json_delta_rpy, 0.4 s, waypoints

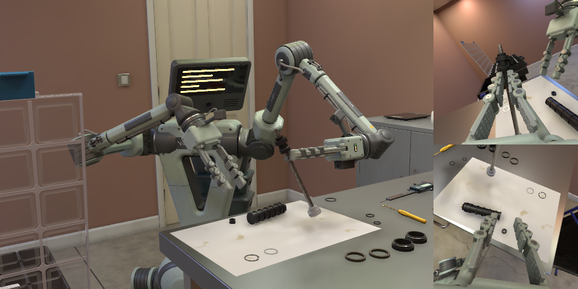R 544 228 100, 30 61 -73, 88 -48 -4, 37. L 568 380 176, 66 -75 1, -74 -64 -21, 9. Camera 1610 503 402, -94 -27 -19, -27 96 -3

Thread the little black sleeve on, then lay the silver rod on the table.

{"right": {"position": {"x": -1.1, "y": -10.5, "z": -17.3}, "rotation": {"roll": -5.7, "pitch": 0.8, "yaw": 1.8}}, "left": {"position": {"x": -0.2, "y": -0.1, "z": 0.4}, "grip": 0.00}}
